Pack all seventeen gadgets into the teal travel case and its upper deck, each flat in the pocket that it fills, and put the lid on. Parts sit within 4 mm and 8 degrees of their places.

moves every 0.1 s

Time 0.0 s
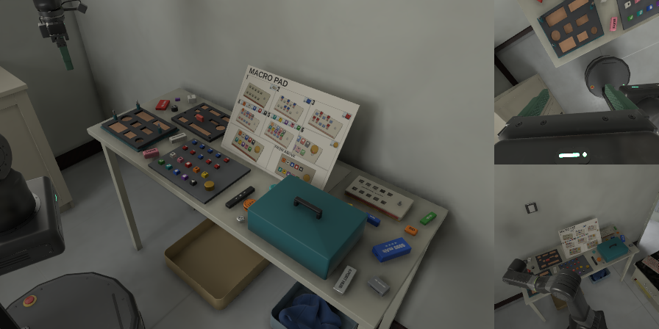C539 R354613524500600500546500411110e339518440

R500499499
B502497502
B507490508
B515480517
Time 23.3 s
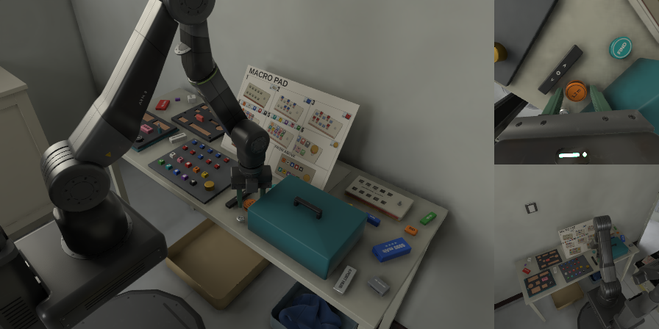C539 R498688439500600500600500506052e465543436

R500499500500500500460
R499500499500500500460
hold
R499500500500500500490
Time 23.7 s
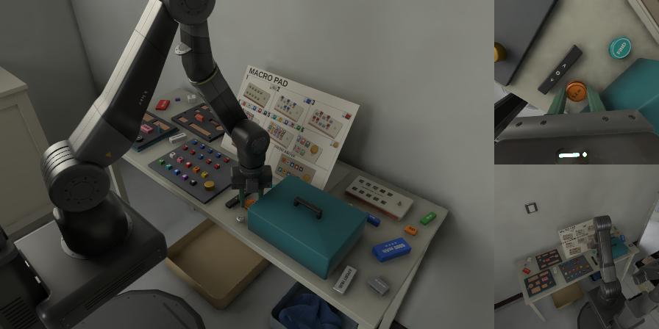C539 R498688439500600500600500506039e465543436

R499500500500500500490
R499500500500500500490
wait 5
R498492500
R497483502
R489475509500501499500
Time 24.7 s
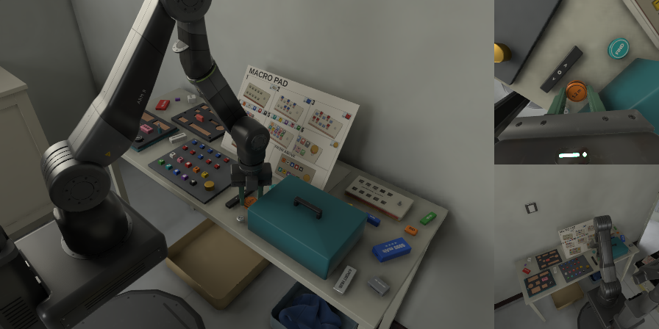C539 R498685439500600500600501506039e463540435

R480473518500503500500
R471477529500504500500
R465484535500504500500
R461490538500504500500
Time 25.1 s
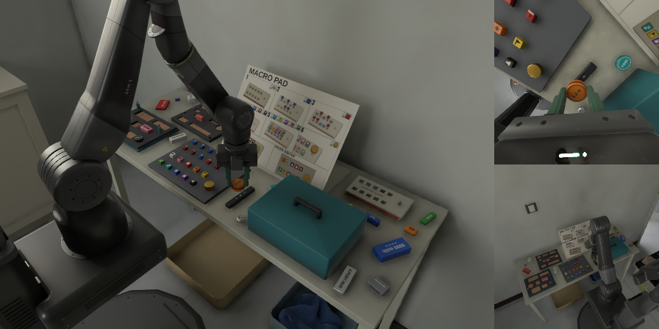C539 R487676450500600499600500501039e449533438

R461494538501505500500
R461496538501505501500
R461496539501505501500
R460496539500505500500
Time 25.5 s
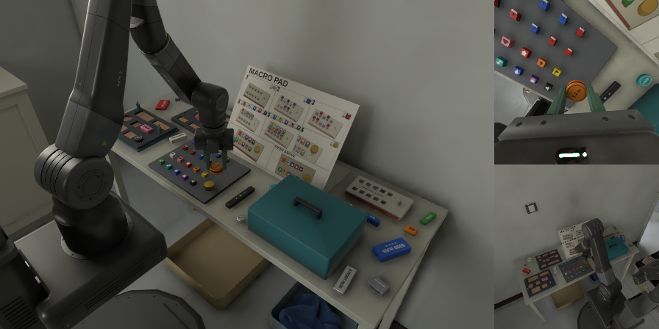C539 R470673466500600500600500493039e436531445

R460497539500504500500
R461497539501504501500
R461496539501505501500
R461496538501505501500
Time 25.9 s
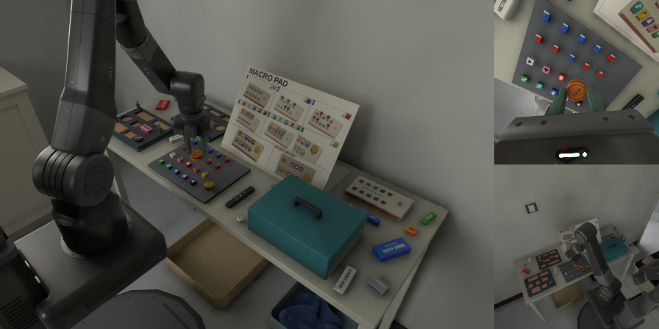C539 R453672483500600500599500486038e424531451

R461497538500505500500
R461497539500505500500
R461496539501505501500
R461496538501504501500
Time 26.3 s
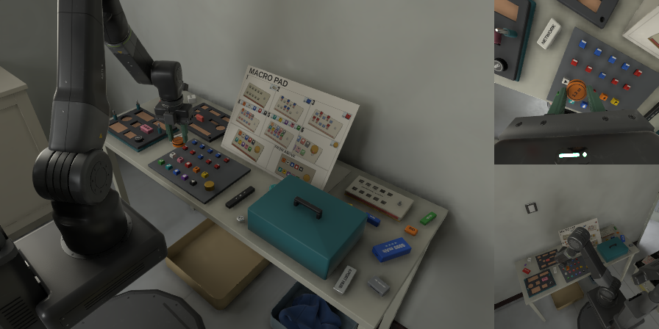C539 R436671499500600499598500479038e413533456

R461497538501504501500
R461497539500505500500
R461498538500505500500
R461500538501505501500
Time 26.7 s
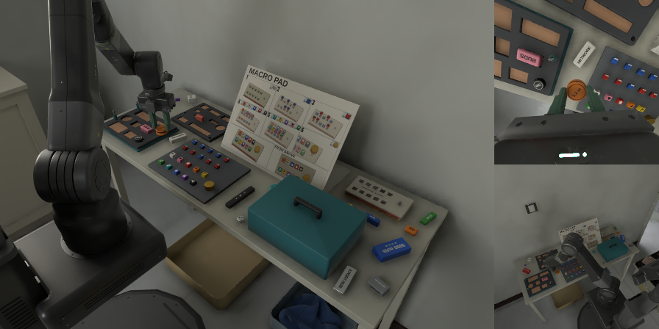C539 R420670516501600499596499472038e404537463

R462501538501505501500
R462501538500505500500
R461502537500504500500
R461504537501504501500
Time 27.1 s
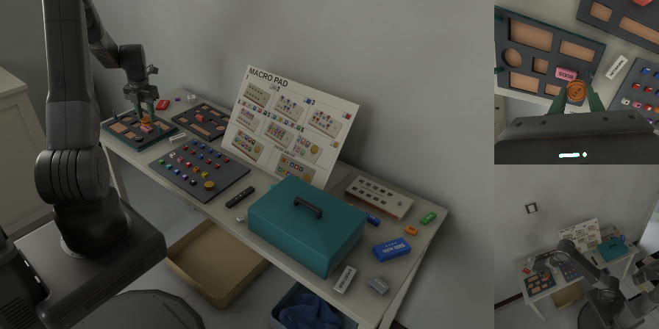C539 R403671533500600499594499466038e395544470

R462505537501505501500
R463506536501505500500
R464507535500504500500
R468507531500504500500
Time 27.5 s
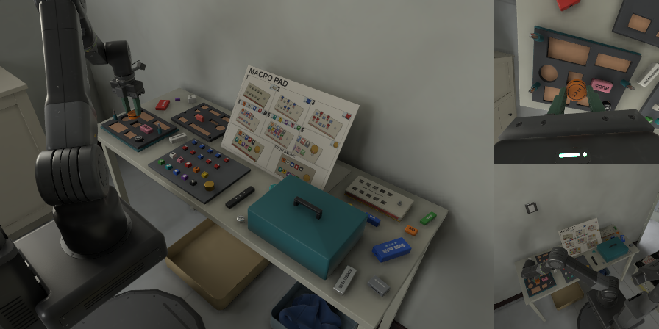C539 R387674549500600499591499459038e386555478

R473508526501503501500
R479508520501502501500
R485508515501502500500
R491507509
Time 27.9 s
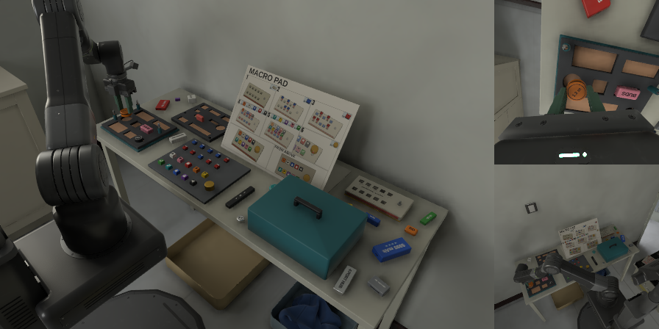C539 R377677558500600500590500456038e381563484

R496505503
R498502500
hold
R500499499
